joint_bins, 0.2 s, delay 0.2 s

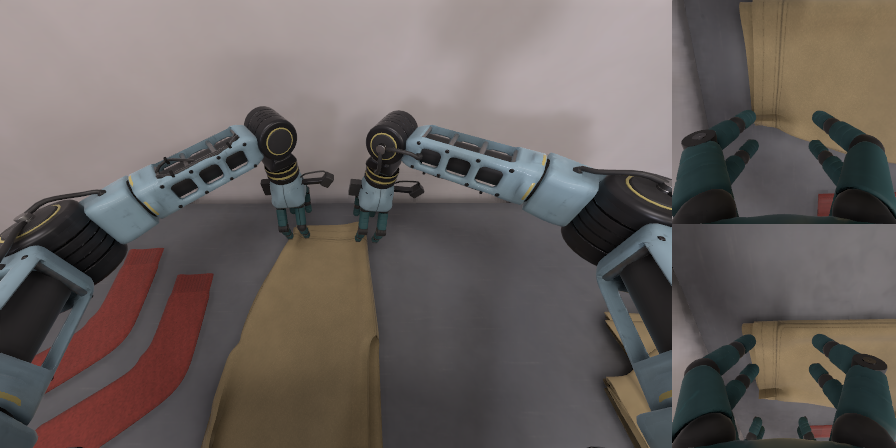R joints 87 27 -88 85 -91 84 58, 521 -68 292, 3 11 -99, -100 0 -3, 58, tips 19 -37 131, 19 37 131, -19 37 131, -19 -37 131. L joints 76 27 -73 84 78 -93 55, 527 83 296, 3 -10 -99, -100 -1 -3, 58, tips 18 37 131, 19 -37 131, -19 -37 131, -19 37 131. Torso joints 660. Base. Head 0 49. Camera 133 0 738, 66 0 -75, 0 -100 0

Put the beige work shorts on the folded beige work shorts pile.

125 111 128 94 132 131 111 133 128 128 128 128 128 128 128 128 128 128 128 128 128 116 127 101 129 129 114 132 128 128 128 128 128 128 128 128 128 128 128 128 128 128 128 128 128 128
